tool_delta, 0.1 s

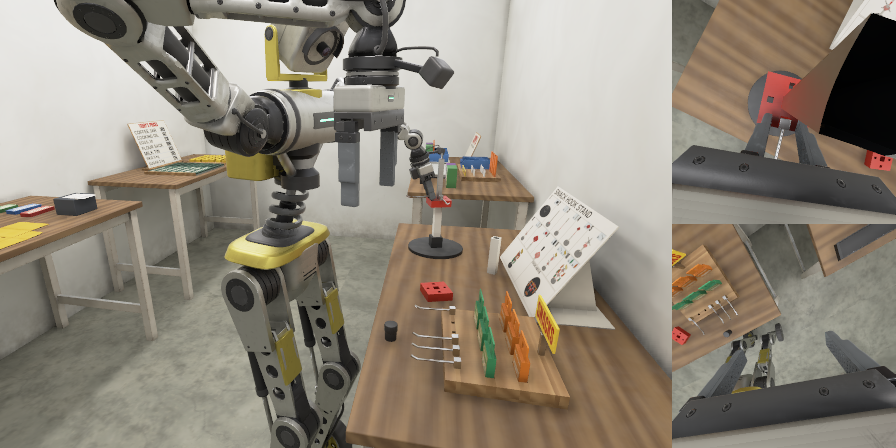R 43 112 500, 0 100 0, -46 0 -89, 110. L 337 345 1391, 34 94 2, 5 0 -100, 34. Base. Camera 1277, 0 31 95, 100 1 0

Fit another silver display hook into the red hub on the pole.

R500500500 L500500500500500500502 B500500500
